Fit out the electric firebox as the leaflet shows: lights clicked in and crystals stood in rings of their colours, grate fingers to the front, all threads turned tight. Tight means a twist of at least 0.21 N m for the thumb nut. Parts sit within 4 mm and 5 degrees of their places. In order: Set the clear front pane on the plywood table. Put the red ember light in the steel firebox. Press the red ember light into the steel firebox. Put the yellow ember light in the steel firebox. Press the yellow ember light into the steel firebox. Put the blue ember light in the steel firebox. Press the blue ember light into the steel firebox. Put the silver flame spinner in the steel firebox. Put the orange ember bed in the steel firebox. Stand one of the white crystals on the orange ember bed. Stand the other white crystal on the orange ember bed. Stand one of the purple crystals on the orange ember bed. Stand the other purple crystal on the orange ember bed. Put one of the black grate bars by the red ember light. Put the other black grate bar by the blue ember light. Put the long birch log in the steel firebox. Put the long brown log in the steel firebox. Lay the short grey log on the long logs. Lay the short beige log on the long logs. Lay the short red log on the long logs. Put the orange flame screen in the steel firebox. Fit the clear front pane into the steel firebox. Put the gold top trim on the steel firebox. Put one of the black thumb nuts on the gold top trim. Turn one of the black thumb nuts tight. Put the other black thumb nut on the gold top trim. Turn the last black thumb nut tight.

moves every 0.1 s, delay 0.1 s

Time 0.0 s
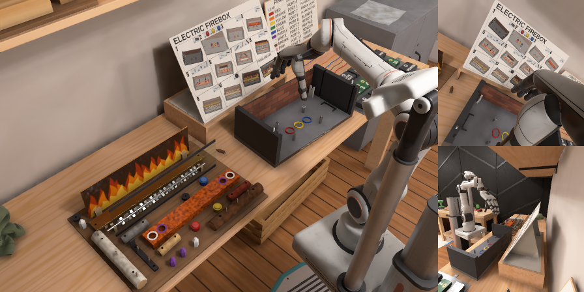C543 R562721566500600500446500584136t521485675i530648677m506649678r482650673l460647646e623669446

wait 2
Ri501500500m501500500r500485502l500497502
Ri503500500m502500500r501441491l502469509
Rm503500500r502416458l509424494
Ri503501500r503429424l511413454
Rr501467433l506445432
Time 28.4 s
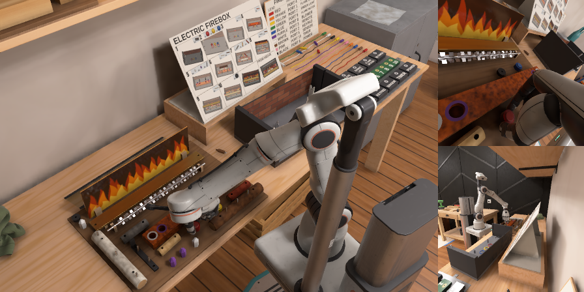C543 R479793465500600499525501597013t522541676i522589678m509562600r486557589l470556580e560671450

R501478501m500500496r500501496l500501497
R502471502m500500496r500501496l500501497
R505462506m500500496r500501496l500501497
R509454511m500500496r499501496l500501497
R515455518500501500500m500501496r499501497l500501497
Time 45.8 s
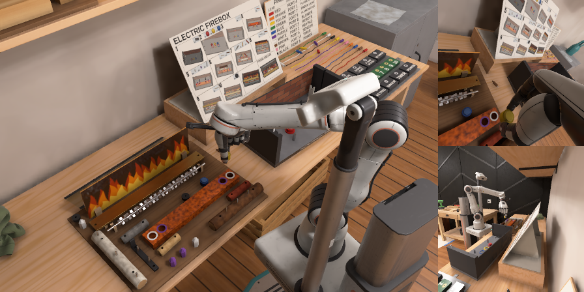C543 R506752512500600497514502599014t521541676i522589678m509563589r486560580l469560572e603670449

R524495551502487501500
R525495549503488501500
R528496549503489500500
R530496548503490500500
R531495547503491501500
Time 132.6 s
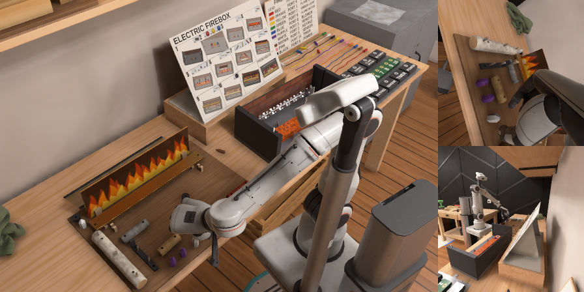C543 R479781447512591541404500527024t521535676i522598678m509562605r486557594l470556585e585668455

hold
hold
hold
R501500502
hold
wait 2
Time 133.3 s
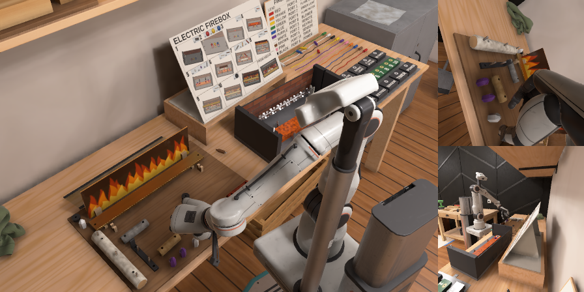C543 R479781447512591540404500527024t521535676i522598678m509562605r486557594l470556585e586668455

R501504501t500503500i500497500
R501509502t501513497i501488497m500500497r500500497l500500498
R501510502t500503499i500497499m499500500r500500499l500500499
R501510501500500500500t501512497i501488497m500500497r500500497l500500498
R502510501t500494502i499505502m500500502r500500502l500500501
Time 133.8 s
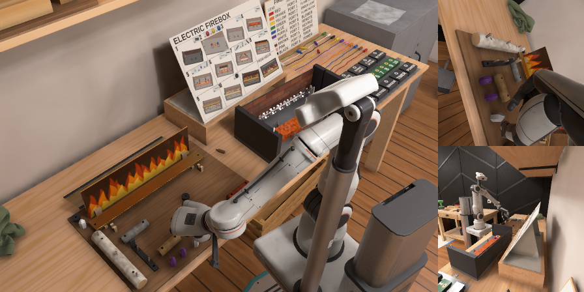C543 R479784448512591540404501527013t522542675i522591677m509562604r486557592l470556583e584668455

R502511501t500502500i500497500m500500499r500501500l501500500
R501510501t499492502i499507502m500500502r500500502l501500502
R500509501
R500505500m500500502l500500501
hold
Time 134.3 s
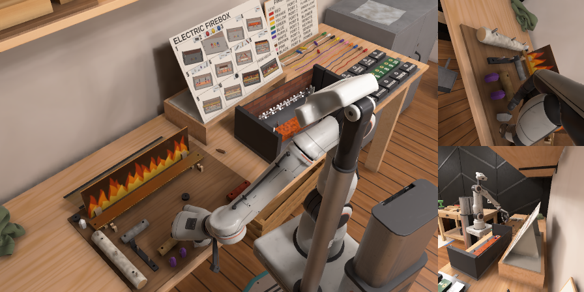C543 R480790448512591540404501527019t521538676i522594678m509562605r486557594l470556585e580668453

hold
R501499501
Rt500503500i499497500
Rt500506500i499495500
Ri500494500
Rt500505500i501494500
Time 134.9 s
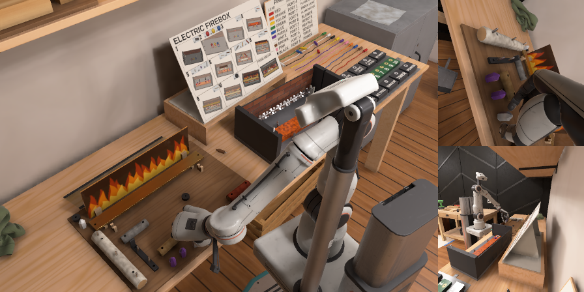C543 R480790448512591540404501527016t521540676i521593678m509562606r486557594l470555585e580668453

Rt500504500i501494500
Ri500494500
Rt500504500i500494500
Rt500504500i501494500
Rt500501500i500497499
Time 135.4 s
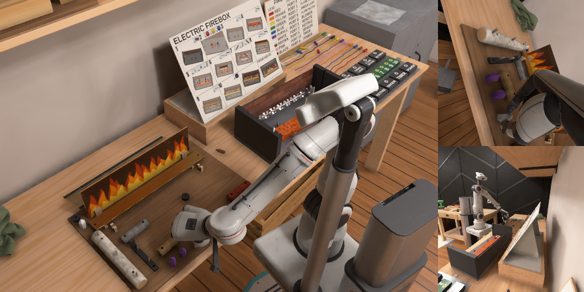C543 R480790448512591540404501527006t521546677i522584679m509562606r486557594l470555585e580668453

Rt501504499i501494498m500500498r500500498l500500498
Rt501508497i501491496m500499495r500500496l501500496
Rt501511497i501491497r500500496l501501496
R501499501t501512497i502490497m500500495r500500496l501501496
R501493501t501511497m500500495r500500496l501501496
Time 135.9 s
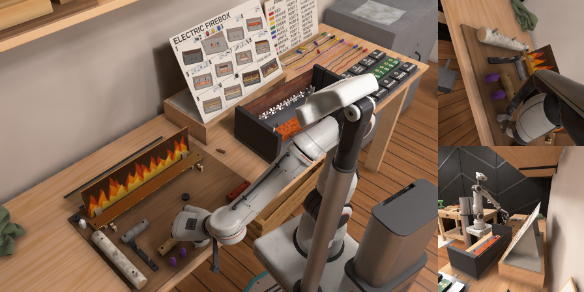C543 R480790448512591540404501527004t521546676i523582678m509561602r486557590l470556581e580668453

R500485501r500500496
R500477501m500500496r500501496l500501497
R501470501m500500496r500501496l500501497
R502460505
R503453511m500500496r499501496l500501497
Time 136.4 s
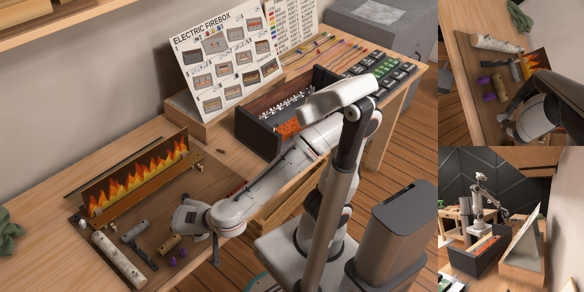C543 R480781448511591540404500527004t522547676i523582678m509562595r486558584l470558576e586668456

R505451521500501499500
R507456530m500501497r499502498l500501498
R509464539
R510473546501501500500m500502498r500502499l500501499
R512483551
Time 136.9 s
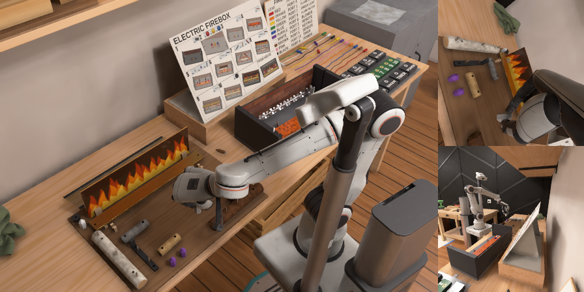C543 R482757461512591540404501527004t522547676i523582678m509562591r486559580l469559573e603671461

R513490554501501500500
R513495553501502500500
R512496553
R512497554
R513497554502501501500
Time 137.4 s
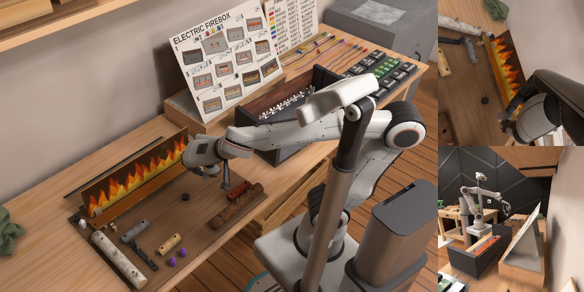C543 R489752489513591539404502529005t522547676i523582678m509564590r486560580l469560572e615674452

R514497553
R516497553502501500500
R518497553
R520497552501501500500
R523496550501502501500
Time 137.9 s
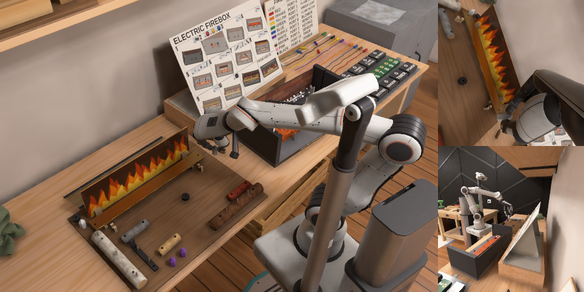C543 R496750518514591539405502530005t522547676i523582678m509564590r486560580l469560572e610674440

R525497550
R527497549502501500500
R530496548
R533497546
R533497545
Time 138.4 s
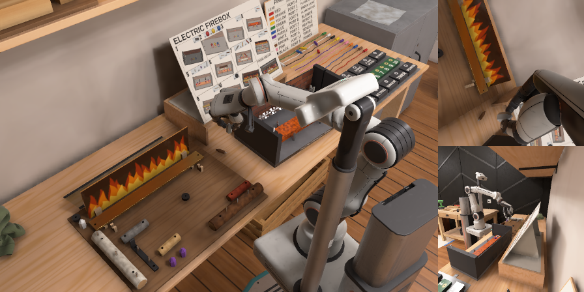C543 R510748544514591539405501532005t522547676i523582678m509564590r486560580l469560572e599671435

R535497545501501499500
R534497542501502499500t502510498m500500499r500501499
R535497543
R535496543
R535496542
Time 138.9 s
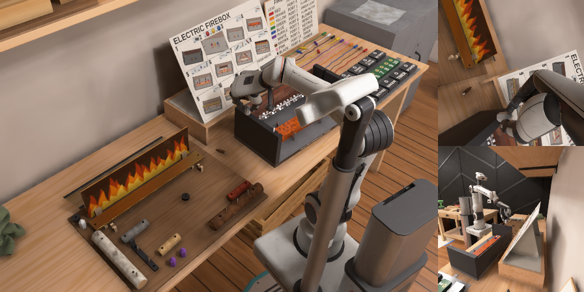C543 R528747568514591539406500533005t522547677i523582678m509564589r486561579l469560572e587669442

R536496542501501499500
R537497540
R539497538
R541496535
R542496533
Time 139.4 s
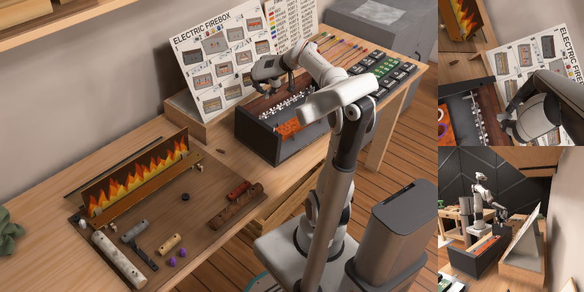C543 R548745591514591539406501533005t522547677i523582678m509564589r486561579l469560572e582668459

R545496531
R546496527
R547496524
R549496523
R550496521
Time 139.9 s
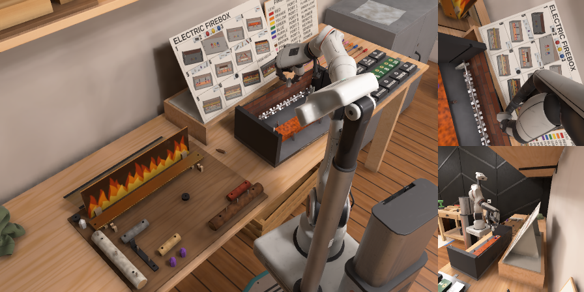C543 R572742608514591539406500533005t522547677i523582678m509564589r486561579l469560572e585670475

R551497519
R552498518
R550501518
R549509518
R545519516
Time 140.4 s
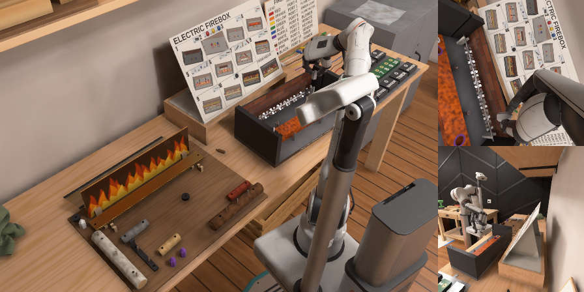C543 R600742619514591539406500533005t522547677i523582678m509564589r486561579l469560572e594676490

R539531514
R529540510
R519547506501501499500
R510546503
R503539500
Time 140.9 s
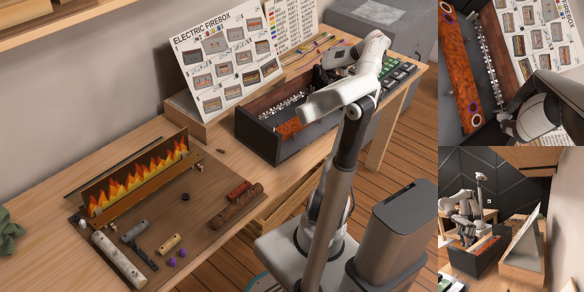C543 R619760627514591539406500534005t522547677i523582678m509564589r486561579l469560572e603684501

R499531499
R498523499
R499520498
R499512498
R499503499500500500500
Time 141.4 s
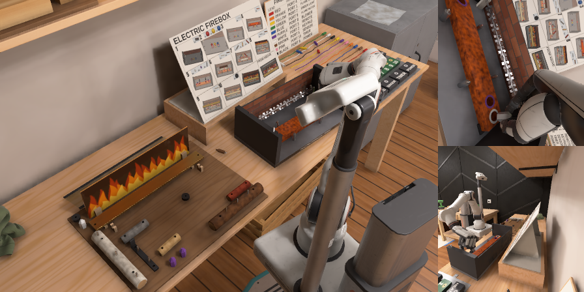C543 R621777627515591539406501534005t522547677i523582678m509564589r486561579l469560572e604687505

R499498499
hold
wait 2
R499498498
R498498497
hold
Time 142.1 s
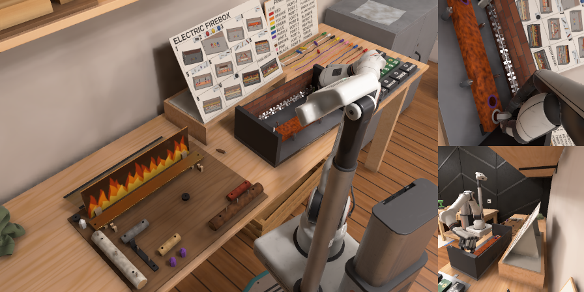C543 R620778627515591539406501534005t522547677i523582678m509564589r486561579l469560572e604687505

hold
hold
hold
R499500499499501500500
R499502500498502499500
R498502500498502499500
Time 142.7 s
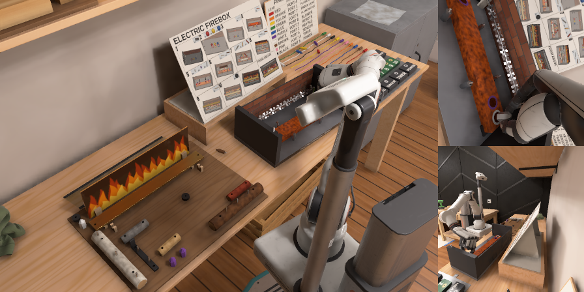C543 R620778627516591538406501535005t522547677i523582678m509564589r486561579l469560572e604687505

R498502500498501499500
R499502499
R500502499
R500502498
R500502499
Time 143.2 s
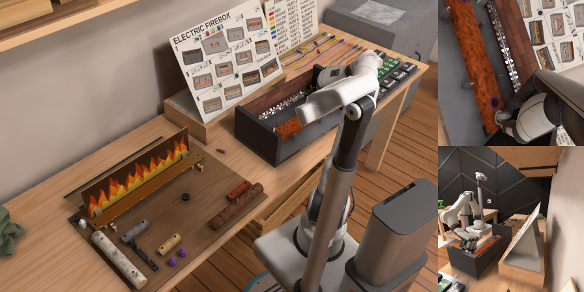C543 R620780627517592535407503536005t522547677i523582678m509564589r486561579l469560572e604687506

R500503499
R499503499
R499503499
R500502499
R500502499
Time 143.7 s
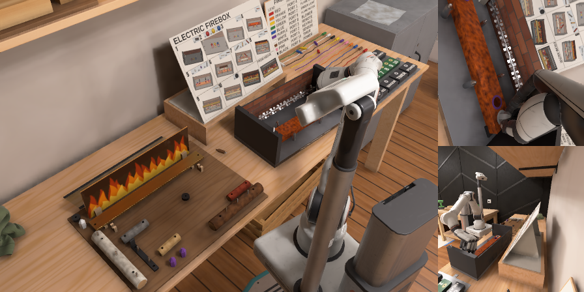C543 R620782627517592535407503536005t522547677i523582678m509564589r486561579l469560572e604688506

R500501499
R499501498
R499501498
hold
hold
Rt501506498i500494498
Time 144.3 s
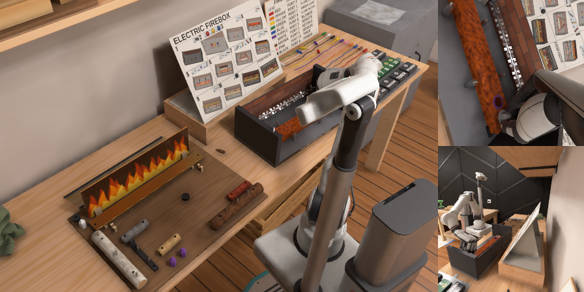C543 R620783627517592536407503536005t522547677i523582678m509564589r486561579l469560572e604688506

Rt500501500i500499500
Rt500499500i500501500
Rt500499500i500502500
Rt500499500i500503500
Rt500498500i500504500
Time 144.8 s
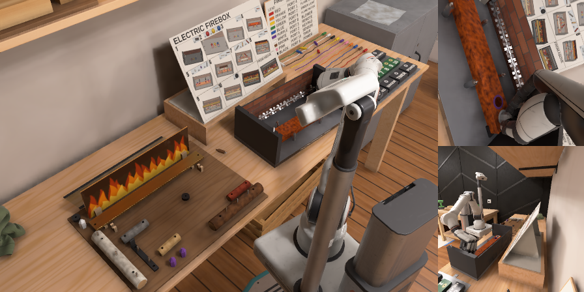C543 R620783627517592536407503536008t522544677i523583678m509564589r486561579l469560572e604688506

Rt500494499i499511500m500498504r500498503l501498503
Rt500488499i499518500m500499506r500499505l500498504
Rt500491500i498520500m499499511r500496507l501497508
Rt500496500i499516500m499499509r500498508l500499505
Ri499506500m500500508r500500506
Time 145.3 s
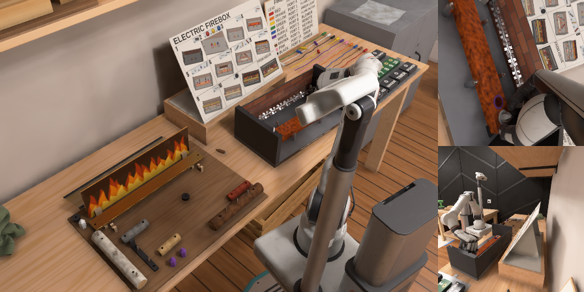C543 R620783627517592536407503536025t522534676i522599678m509562595r486559584l469557577e604688506

Ri500496500m500500503r500500506l501500502
Ri500493500m500500503r500500503l501500502
Rm500500503r500500503l501500502
Ri500497500r500500502l500500502
Rl500500502
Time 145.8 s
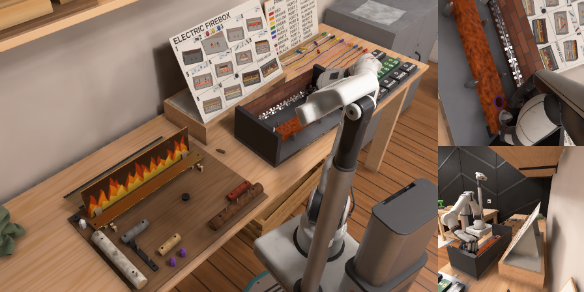C543 R620784627517592536407503536025t522534676i521600678m509562604r486558593l470557582e604688506

Rl500499502
R500499499
R500496499l501499501
R500488499
R498478498
R496468497
R491460494500499500500
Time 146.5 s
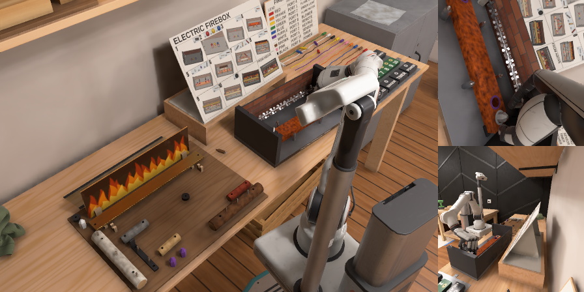C543 R620779627517592536407503536025t522534676i521600678m509562605r486557594l470555584e603687505

R483456488499498501500
R474457482498497501500
R466465477498495501500
R460475474497494501500
R458485472497494501500
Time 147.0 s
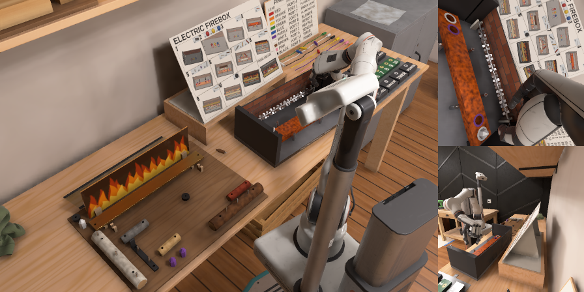C543 R608758619514592536405503532025t522534676i521600678m509562605r486557594l470555584e597679495

R455491470497494501500
R454494469497494501500
R455495469496493501500
R456497470496493501500
R454497470497493502500
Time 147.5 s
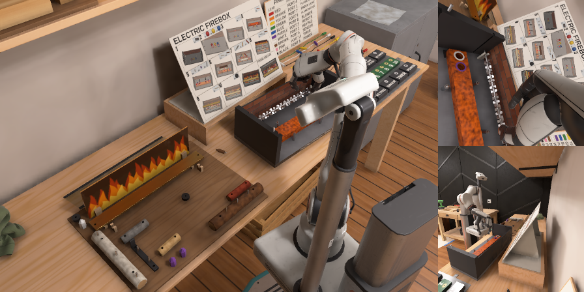C543 R585753604510594533402503521025t522534676i521600678m509562605r486557594l470555584e589672481

R454496470497493502500
R455496470496494501500
R455497470496494501500
R455497469497493501500
R455496469497493501500
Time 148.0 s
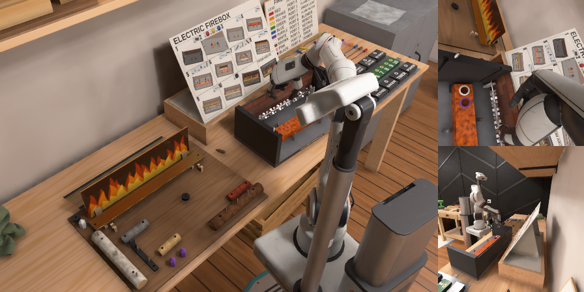C543 R560751587506595529400503509025t522534676i521600678m509562605r486557594l470555584e584669469

R455496470497493502500
R454497470497493502500
R455497470497493501500
R455496470497494501500
R455496470497494501500
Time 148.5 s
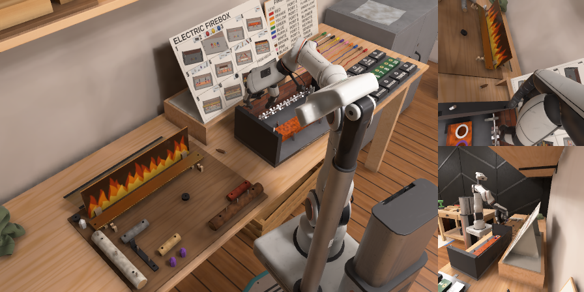C543 R535749570502597526400503496025t522534676i521600678m509562605r486557594l470555584e582668460

R455496470497493501500
R456496470497493501500
R455497470497493502500
R454497470497493502500
R455496470497494501500
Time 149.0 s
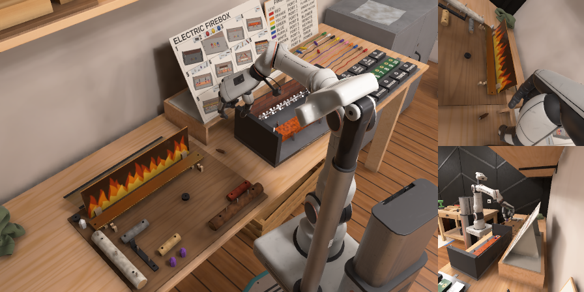C543 R511747554500598521401503484025t522534676i521600678m509562605r486557594l470555584e582668456

R456496471497494501500
R455496471497493501500
R455496470497493501500
R456496471497494501500
R455496470497494501500
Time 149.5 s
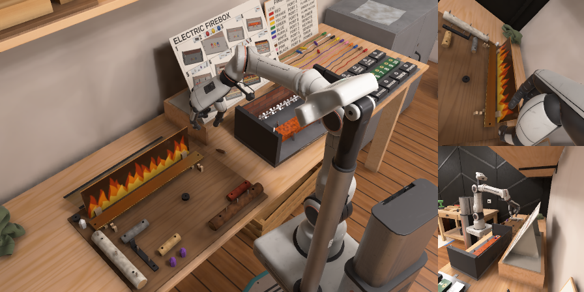C543 R486745538499599517404503472025t522534676i521600678m509562605r486557594l470555584e579668459

R456496471497494501500
R455496471497493501500
R454496470497493501500
R456496471497494501500
R455496470497494501500
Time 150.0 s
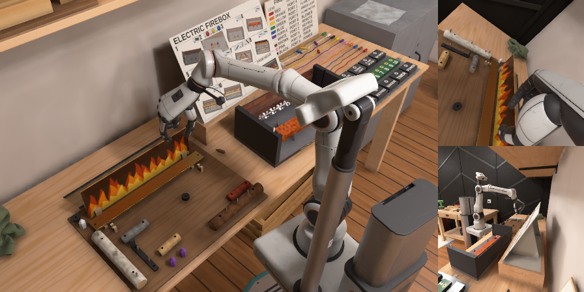C543 R461743521499599512408503461025t522534676i521599678m509562605r486557594l470555584e570670465

R456496471498494501500
R456496471498494501500
R455496470497493501500
R454496470497493501500
R455496471497494501500
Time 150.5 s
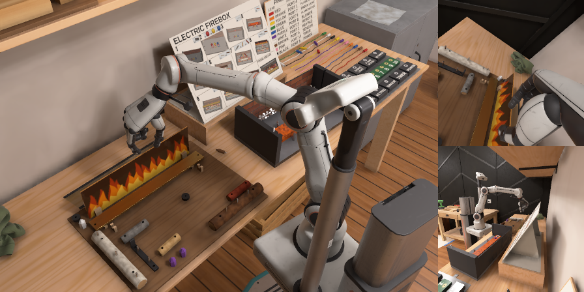C543 R437741504499600508413503450025t522534676i521599678m509562605r486557594l470555584e554674470

R456496471497494501500
R455497470497494501500
R455499471498494500500
R457502472498494500500
R462506475498495501500
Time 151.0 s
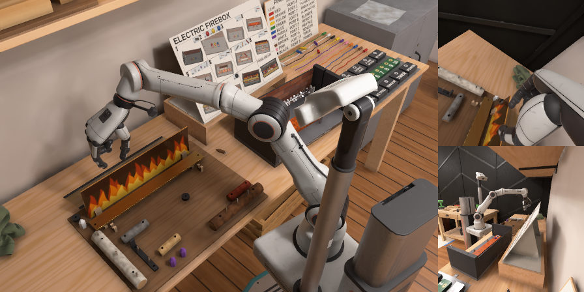C543 R412740488500600503420502440025t522534676i521599678m509562605r486557594l470555584e531687473

R467509479498495501500
R474516483498496501500
R482526489499498500500
R491522494499499501500
R497510498
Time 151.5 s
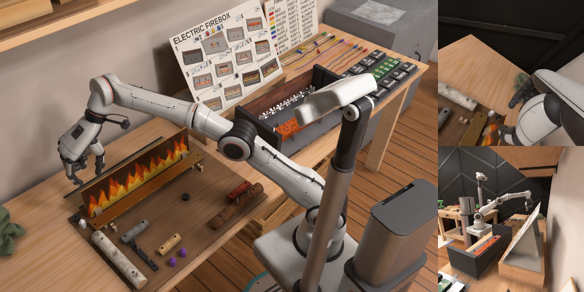C543 R395748477502600501425502434025t522534676i521599678m509562605r486557594l470555584e512706474

hold
hold
hold
hold
R502498500
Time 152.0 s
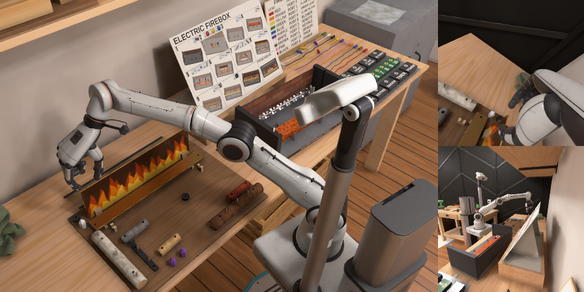C543 R394751476501600500425501434025t522534676i521599678m509562605r486557594l470555584e512706474

R503498501
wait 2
R502499500
hold
B500501500
B499510500
